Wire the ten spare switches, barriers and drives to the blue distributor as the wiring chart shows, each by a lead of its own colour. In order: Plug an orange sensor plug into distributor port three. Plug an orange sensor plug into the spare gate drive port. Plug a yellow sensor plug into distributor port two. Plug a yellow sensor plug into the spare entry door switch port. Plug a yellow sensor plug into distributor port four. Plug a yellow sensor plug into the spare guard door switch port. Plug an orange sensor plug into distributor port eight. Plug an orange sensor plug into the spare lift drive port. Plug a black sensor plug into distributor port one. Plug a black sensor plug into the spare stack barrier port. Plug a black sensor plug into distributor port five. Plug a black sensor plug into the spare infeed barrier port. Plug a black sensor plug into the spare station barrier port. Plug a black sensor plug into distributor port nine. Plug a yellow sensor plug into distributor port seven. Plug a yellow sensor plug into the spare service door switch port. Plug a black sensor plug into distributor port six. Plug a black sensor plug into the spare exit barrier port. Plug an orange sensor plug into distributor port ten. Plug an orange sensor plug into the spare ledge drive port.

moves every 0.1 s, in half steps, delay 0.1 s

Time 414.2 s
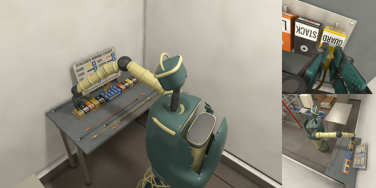C539 R359820594484598514433500426013e470700588

R500530500
R501534501
hold
hold
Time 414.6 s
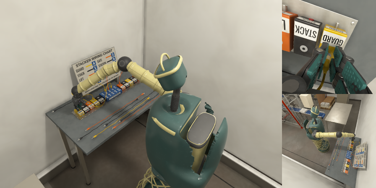C539 R359821594484598514433500425014e469701588

hold
hold
R505510494491500489500
R505502491485500483500
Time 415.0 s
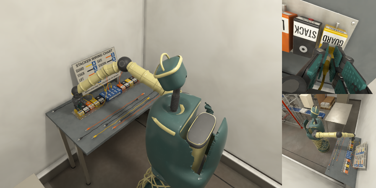C539 R359822594484598514433500425014e469701588

R505502491484500482500
R507502490487500485500
R505504491491500489500
R501506496496500496500
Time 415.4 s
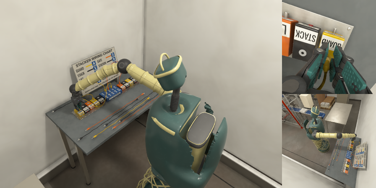C539 R360821593495600505433500426014e469707590

hold
hold
R500500497
R499494499
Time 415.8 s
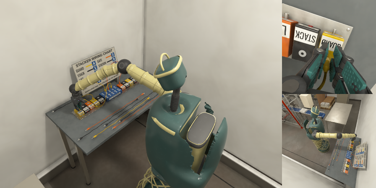C539 R360821593496600504433500426013e469708590

R496494504
R495496509
R496502507e499512504
R497504503e499510504
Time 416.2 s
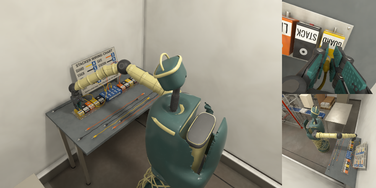C539 R359820594496600503433500426013e468708590

R500506500
R501508499
hold
hold
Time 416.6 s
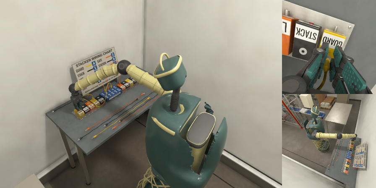C539 R359821594496600504433500426013e468710590

hold
R501506499
R500510500
R500512500
R499514501
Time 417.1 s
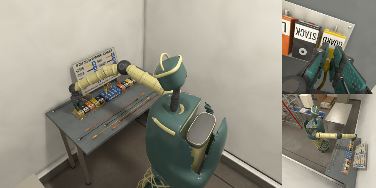C539 R359822594496600504433500426013e468710590

R500514503
R500514503
R500514503
R500516503
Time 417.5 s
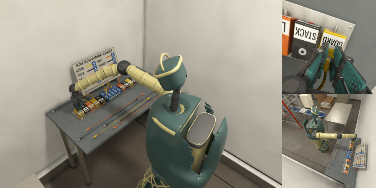C539 R359822594496600504433500426013e468711590

R501516501
hold
R503518500
hold
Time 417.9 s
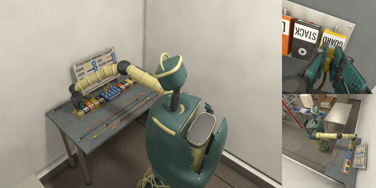C539 R359822594495600504433500426013e468710590

hold
hold
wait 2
R501506501
R501502501500500497510
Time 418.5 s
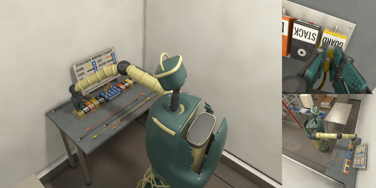C539 R359823594495600504433500425013e468711590

R501502501500500497507
hold
R501498499
R500494497
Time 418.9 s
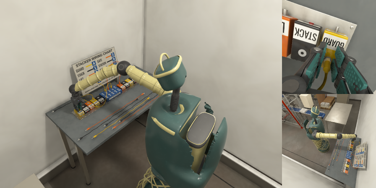C539 R359824595496600504433500425021e468711590

R501480499
R501462499
R503434500
R510414504500498497539e520450508
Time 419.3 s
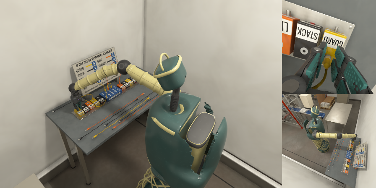C539 R359819595496600504433500425021e469708590

R542416520500488486500
R577432537501478476500
R601456551501472470500
R612476559500468465500e541476536
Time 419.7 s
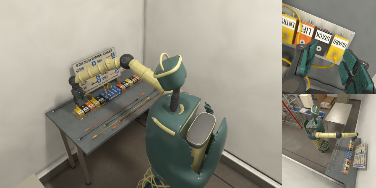C539 R368802599505600504441506420060e475696593

R615486559500466462500e536486534
R615486559500466462500e535480527
R615482559500466462500e533476523
R618482559502466460500e533476520
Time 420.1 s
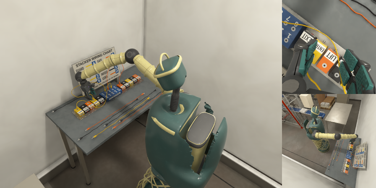C539 R392798612528596509466519408060e484690601

R616482560503466462500e533476520
R616484560502466460500e535476519
R615484559500466462500e534474516
R615486559502466463500e536472515
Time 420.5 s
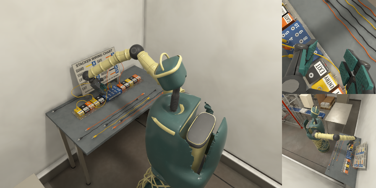C539 R418794625549585521498525403060e493684606

R616490560502466463500e536474515
R615496559502468463500e536478515
R614508560502470466500e534484516
R612518559502472469500e535490519
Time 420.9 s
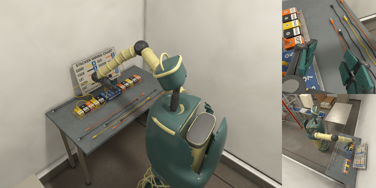C539 R443792638562570536529523407060e502678610

R611528558502472469500e529498519
R608538555502474472500e523506519
R605548555502476474500e520514522
R603554554501478476500e516520524
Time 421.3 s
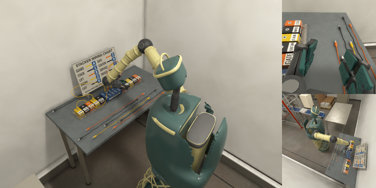C539 R467798651566555551552515416060e509677614

R603558551501478476500e513526524
R599558549501480479500e512530522
R588552544501482482500e509528520
R575544537501484484500e506526517
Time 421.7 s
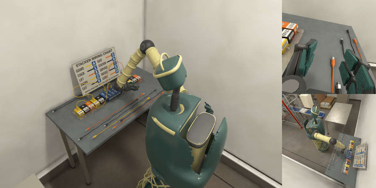C539 R489810663565544562567506426060e512682619

R556532528501488487500e502522513
R537522516500492492500e502514507
R519510507e502506504
Re501502501
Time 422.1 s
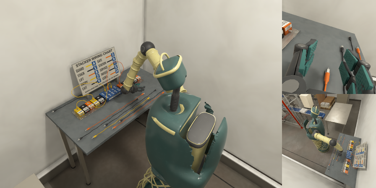C539 R501818670563537568573499432060e513686622

hold
hold
R501512496500500500462
R505526491500502500500
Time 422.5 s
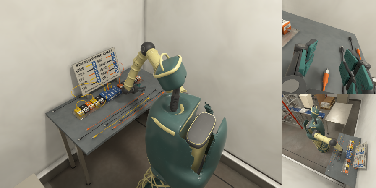C539 R502818670563537568574499432060e513686622

R508542488501504499500e486536509
R508550488500504500500e486546512
R510548490e487538507
R505536491500502500500e490528505
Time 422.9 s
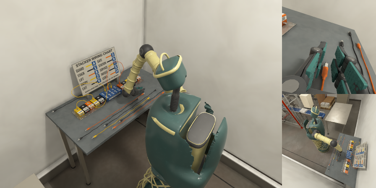C539 R504827668565537567572499431022e510694624

R503526494e493524504
R500522497
R500514500
R500504500
